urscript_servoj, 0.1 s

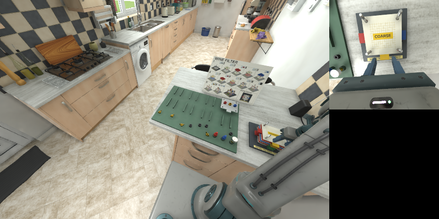R joints 20 25 -20 110 22 40 -53, 477 -278 112, 18 -1 -98, -1 -100 1, 44. Torso joints 582. Base. Camera -7 183 670, 59 27 -76, 42 -91 0
servoj([0.3478, 0.4358, -0.3504, 1.9129, 0.3861, 0.7042, -0.9288])
rq_move(153)
set_torso([0.582])
set_base([0.000, 0.000, 0.0000])

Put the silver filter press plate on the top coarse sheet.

servoj([0.2958, 0.4150, -0.3545, 1.8515, 0.3318, 0.7929, -0.8823])
set_base([0.000, 0.000, 0.0002])
